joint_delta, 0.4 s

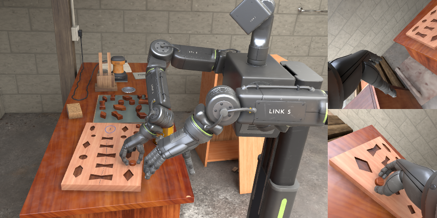R joints 100 0 -118 102 54 -70 112, 465 92 40, 0 0 -100, 100 6 0, 28, tips 12 19 104, 20 60 105, 6 60 105, -8 36 48, -18 35 43. L joints 46 127 -40 124 112 -50 9, 353 447 272, 0 0 -100, -100 0 0, 81, tips 13 10 103, 18 -89 104, 3 -90 105, -11 -90 102, -24 -88 86. Torso joints 789. Base. Camera 393 1040 720, -3 -90 -44, -100 1 4

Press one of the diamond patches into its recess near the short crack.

R521514517515521493485503t500498500i500502500m500502500r500499504l501498505 B500500500
